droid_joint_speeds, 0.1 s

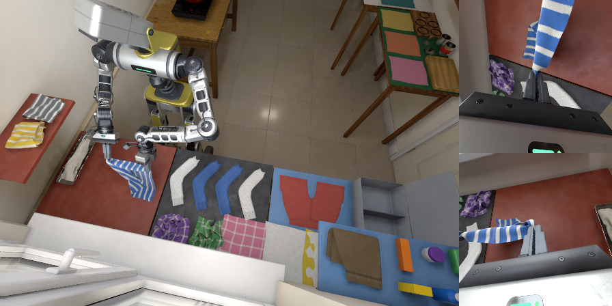R joints 13 22 -30 127 5 -82 30, 467 -128 965, 74 12 -66, 16 -99 0, 3. L joints 78 32 -94 109 51 -79 -7, 471 83 945, 43 -1 -90, -90 -1 -43, 3. Torso joints 474. Base. Camera 776 557 1980, -43 -9 -90, -25 97 2

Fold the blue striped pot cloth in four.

[0.24, -0.13, 0.03, -0.07, -0.09, -0.02, 0.01, 0.96, 0.14, 0.04, 0.07, -0.01, -0.14, 0.02, -0.08, 1.00, 0.000, 0.000, 0.000, 0.00]
